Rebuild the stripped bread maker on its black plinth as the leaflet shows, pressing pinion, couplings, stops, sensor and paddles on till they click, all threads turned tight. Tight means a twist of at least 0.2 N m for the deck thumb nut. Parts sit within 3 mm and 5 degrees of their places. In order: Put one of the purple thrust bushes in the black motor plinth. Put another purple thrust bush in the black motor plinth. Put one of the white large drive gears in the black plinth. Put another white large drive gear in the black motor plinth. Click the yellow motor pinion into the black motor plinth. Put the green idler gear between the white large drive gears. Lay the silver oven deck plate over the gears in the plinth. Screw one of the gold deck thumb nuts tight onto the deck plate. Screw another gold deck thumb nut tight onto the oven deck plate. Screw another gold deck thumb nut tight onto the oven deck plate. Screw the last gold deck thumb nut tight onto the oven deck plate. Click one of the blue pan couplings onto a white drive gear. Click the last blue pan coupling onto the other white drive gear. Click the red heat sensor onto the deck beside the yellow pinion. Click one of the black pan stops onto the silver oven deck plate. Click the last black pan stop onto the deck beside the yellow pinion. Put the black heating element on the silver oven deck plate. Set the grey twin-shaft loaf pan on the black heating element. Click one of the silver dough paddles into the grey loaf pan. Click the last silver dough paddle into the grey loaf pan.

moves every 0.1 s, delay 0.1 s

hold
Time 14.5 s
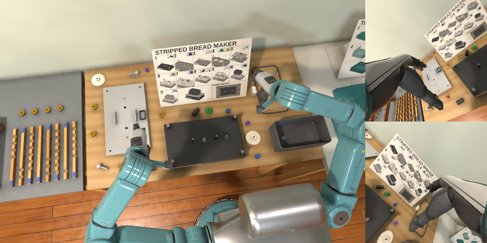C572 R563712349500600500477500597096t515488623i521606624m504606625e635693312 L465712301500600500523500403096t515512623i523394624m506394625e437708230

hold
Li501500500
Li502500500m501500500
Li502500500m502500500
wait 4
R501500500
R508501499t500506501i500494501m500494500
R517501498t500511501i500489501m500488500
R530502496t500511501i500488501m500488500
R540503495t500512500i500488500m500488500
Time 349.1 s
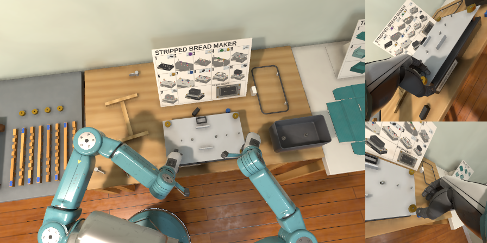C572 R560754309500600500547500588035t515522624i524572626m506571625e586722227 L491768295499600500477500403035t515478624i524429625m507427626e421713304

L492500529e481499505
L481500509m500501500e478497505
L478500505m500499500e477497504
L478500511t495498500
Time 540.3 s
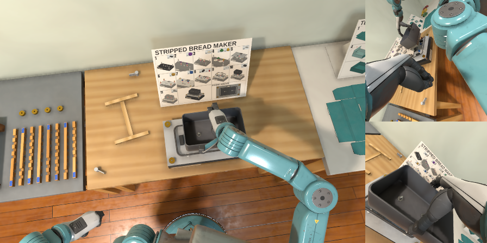C572 R522728322501600500487500599096t516482619i521618616m504617618e588693263 L426729240499600500424499435000t514461624i523453624m506450625e397741192

R490522503e495509504
R497518500e501507503
R500513499e503506502
R501506500e502503501
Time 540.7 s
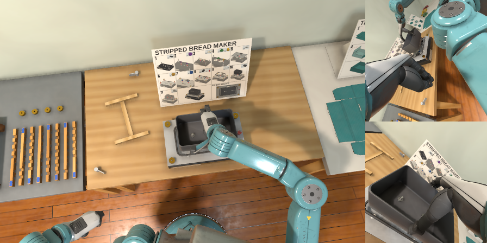C572 R519737323500600500487500599096t516482619i521618616m504617618e587697264 L426729240500600500424500435000t514461624i523453624m506450625e397741191

R501501500e501501500
Rt499527505i500480506m501489502e500499500
hold
hold
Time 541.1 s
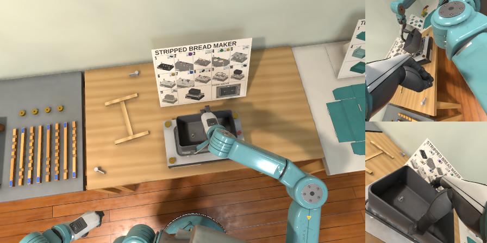C572 R519738323500600500487500599096t515482619i521617616m504617618e587697265 L426729240500600500424500435000t514461624i523453624m506450625e397741191

hold
hold
hold
Lt501496499
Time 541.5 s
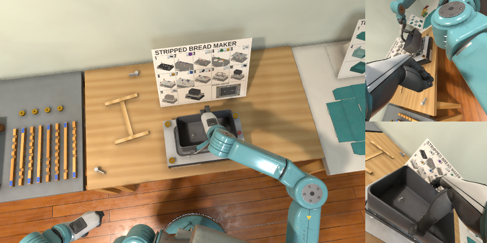C572 R519738323500600500487500599096t515482618i521617616m505617618e587697265 L426729240500600500424500435000t514461624i523453624m506450625e397741191

hold
Rt501528506i498481506
hold
hold
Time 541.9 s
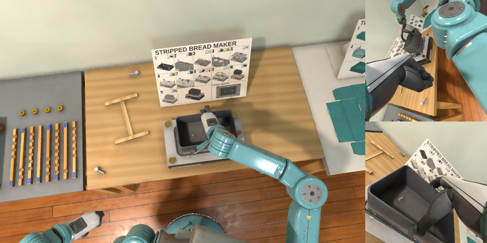C572 R519738323500600500487500599096t515482618i521617616m504617618e587697265 L426729240500600500424500435000t514461624i523453624m506450625e397741191

R500498500500500501500
R501499500
R501499500500501502500
R501499500501501502500
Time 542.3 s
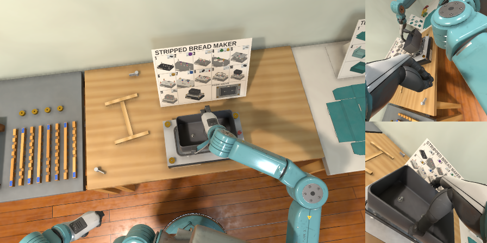C572 R519738323499600500488500599096t515482618i521617616m504617618e588698265 L426729240500600500424500435000t514461624i523453624m506450625e397741191

R501498500501500502500
R502498500501500502500
R502499500
R502499500500500502500
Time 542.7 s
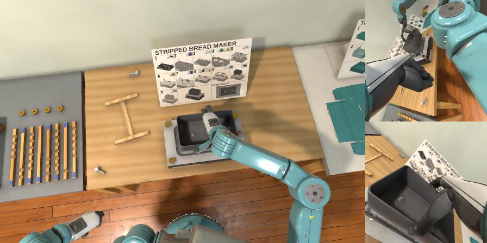C572 R520738324496600502488498599096t515482618i521617616m504617618e590698265 L426729240500600500424500435000t514461624i523453624m506450625e397741191

R501499499500500502500
hold
R500499500
R500501500t502528506i499482506m501490502
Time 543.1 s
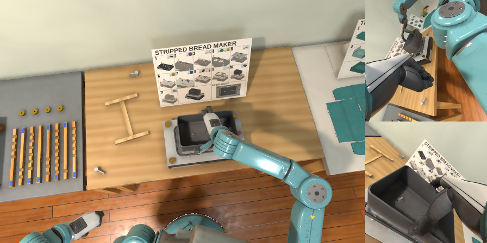C572 R520738323494600502488498599096t515482618i521617616m504617618e591699265 L426729240500600500424500435000t514461624i523453624m506450625e397741191

R500503500
R500503500
R500503500
R500503499
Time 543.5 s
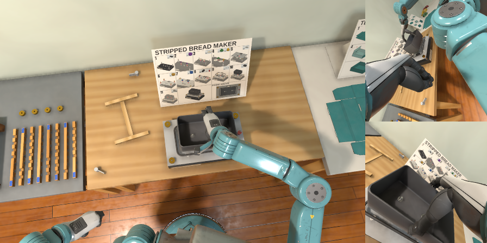C572 R520741324494600502488498599096t516482619i521617616m504617618e591700265 L426729240500600500424500435000t514461624i523453624m506450625e397741191

R500504499
R500504499
R500505499
R499506499
